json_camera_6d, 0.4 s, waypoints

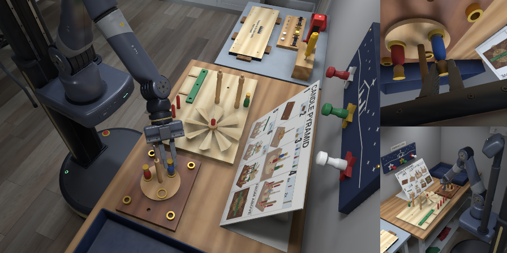R -59 109 786, 18 98 10, 97 -20 16, 17. Base. Camera 774, 0 -64 -77
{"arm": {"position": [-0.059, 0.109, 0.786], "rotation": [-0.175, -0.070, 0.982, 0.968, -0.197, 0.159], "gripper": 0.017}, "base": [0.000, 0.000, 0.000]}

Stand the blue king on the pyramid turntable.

{"arm": {"position": [-0.059, 0.114, 0.794], "rotation": [-0.176, -0.070, 0.982, 0.968, -0.196, 0.159], "gripper": 0.009}, "base": [0.000, 0.000, 0.000]}
